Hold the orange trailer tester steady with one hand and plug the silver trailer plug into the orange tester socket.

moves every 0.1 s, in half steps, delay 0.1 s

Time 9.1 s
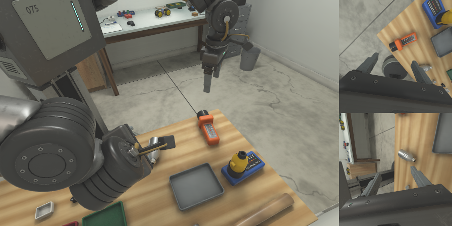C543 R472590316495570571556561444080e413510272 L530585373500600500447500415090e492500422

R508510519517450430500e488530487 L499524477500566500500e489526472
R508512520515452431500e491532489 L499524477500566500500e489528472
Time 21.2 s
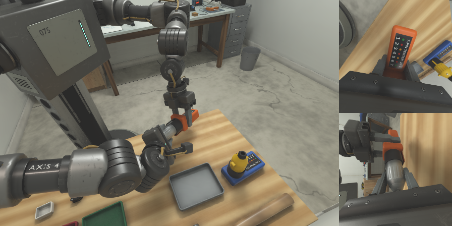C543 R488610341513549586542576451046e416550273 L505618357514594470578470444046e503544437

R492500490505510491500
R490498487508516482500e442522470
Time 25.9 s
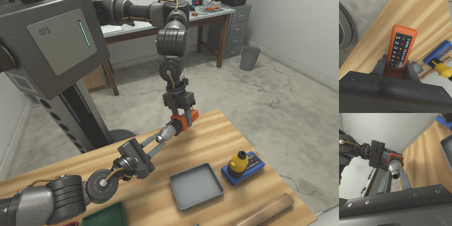C543 R484608334562516577551566445023e384570263 L505619357515594471577470444046e503544436

R495498498 L502498504
L502498506
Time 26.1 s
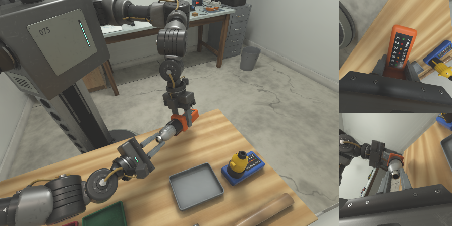C543 R484608334562516577551566445023e384570262 L505618357515594470577470444046e503544436

hold
hold
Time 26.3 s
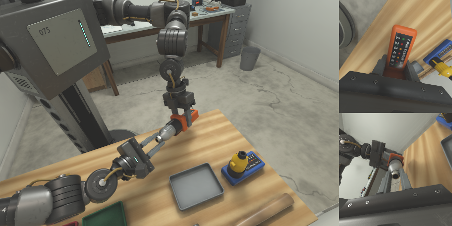C543 R484608334562516577551566445023e384570262 L505618357515594470577470444046e503545437

L504498505
hold
R497500497500500500527 L503498503
L501498502
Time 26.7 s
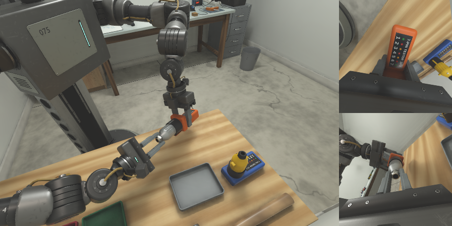C543 R484608334562516577551566445023e384570262 L505618357514594470577470444046e503545437

R494500496 L502498504500500500500
R490498491 L505498507500504500500
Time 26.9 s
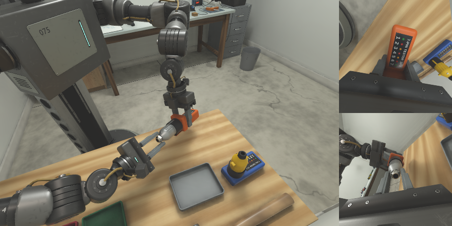C543 R484608334562516577551566445036e384570262 L505619357514594470577470444046e503545437

R484492481 L513500510502514499500
R475486469 L519502514504524498500
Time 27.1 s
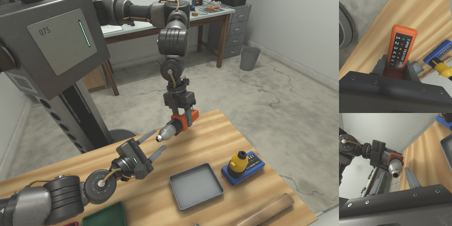C543 R483608333562516577551566445050e383569262 L505619357514594470576470443046e503545437

R468478459 L522502511506536498500
R461470453 L522500506507548495500
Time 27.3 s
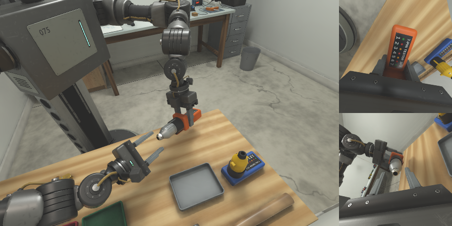C543 R481607330562516577551566445050e380568261 L507619359512595470571471436046e504544439

R461466451e453464485 L522500502509556494500
R466466458 L520502501510558494500
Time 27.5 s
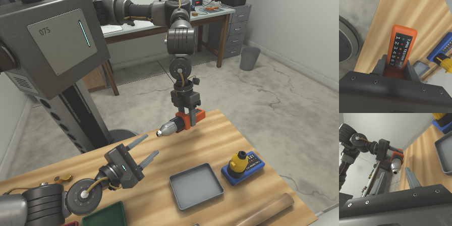C543 R477604325562516577551566445050e375565259 L510620359509595471559472424046e504543439

R475470469 L522502500510558494500
R484478481 L522502502510558494500
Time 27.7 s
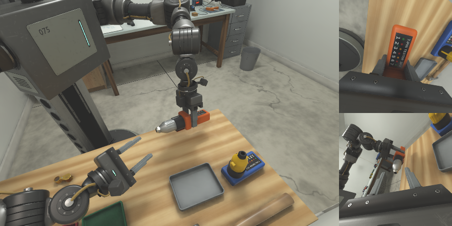C543 R473600320562516577551566445050e370561258 L512620359505596473541474413046e503541437

R490486491 L522500502510558494500
L522502502510558494500
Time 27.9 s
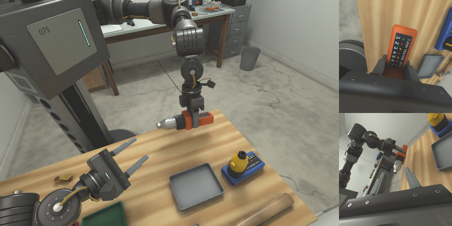C543 R471598318562516577551566445050e367559257 L514621359502597477520477405046e502540434

L522502502511558495500
R500500500 L522502502511560495500
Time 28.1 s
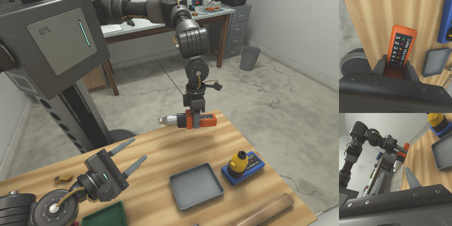C543 R471597318562516577551566445050e367559257 L517621360500598480499480402046e501538430

L522500502510560494500
L522502502510560494500
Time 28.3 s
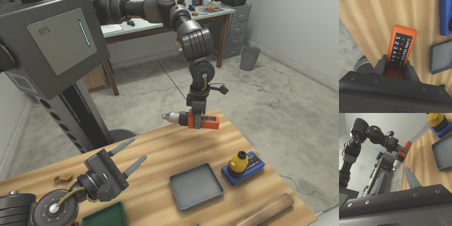C543 R471597318562516577551566445050e367559257 L519622360497599485478484404046e498536425

L524500501510558494500
L524502501510558494500
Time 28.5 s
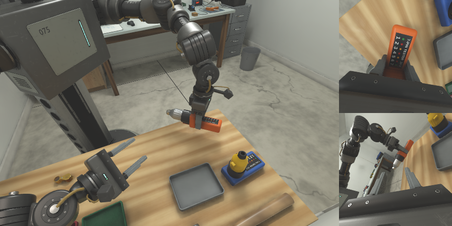C543 R471597317562516577551566445050e367559257 L521622360497599489456489411046e495535420

L522506502510556494500
L520514502510550494500e465510456
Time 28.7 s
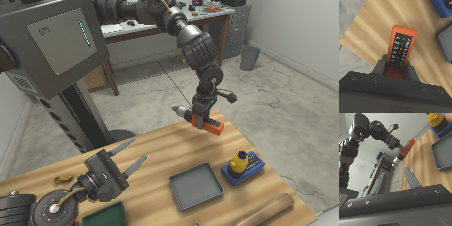C543 R471597318562516577551566445050e367559257 L524623360497600493438493422046e491536414

L516524502509540494500
L512536502505530496500
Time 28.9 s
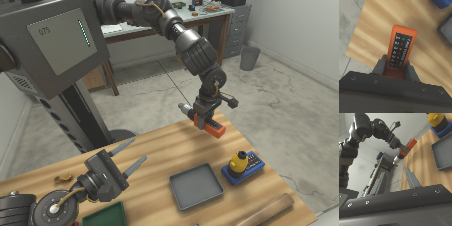C543 R471597317562516577551566445050e367559257 L526624360499600497425497434046e488537409

L507544501504516498500
L503544501502506499500
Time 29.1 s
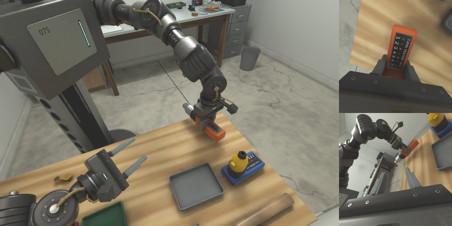C543 R471597317562516577551566445050e367559257 L528628360500600499417499444046e486540407

L500534500
L499518503
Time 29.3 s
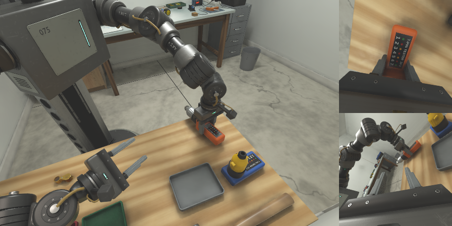C543 R471597318562516577551566445050e367559257 L528633360500600500416500446046e484544405

L499504503
hold
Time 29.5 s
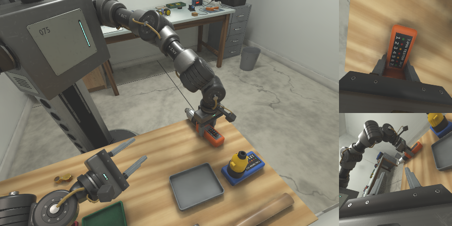C543 R471597317562516577551566445050e367559257 L528635360500600500416500446046e484546405

hold
hold
